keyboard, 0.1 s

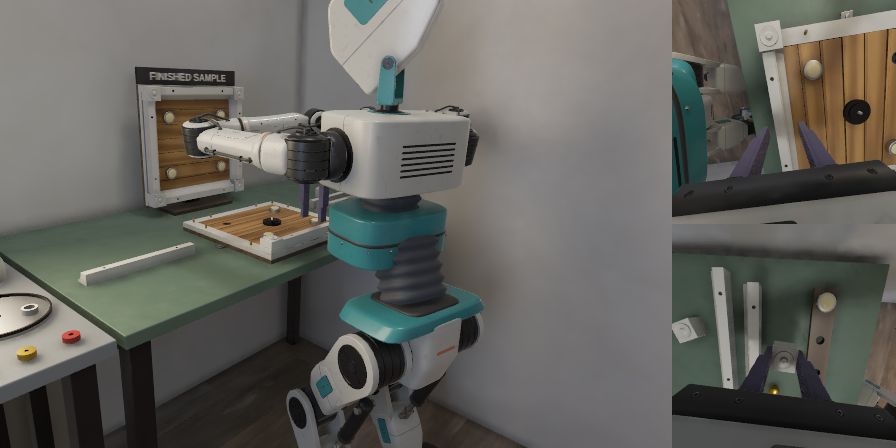R 116 400 1705, -1 100 0, 72 1 -69, 41. L -42 386 1292, 0 100 0, -78 0 62, 53. Base. Camera 476, 2 30 95, 100 -6 0

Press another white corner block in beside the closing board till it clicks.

R> r7 x9 L> r1 z4
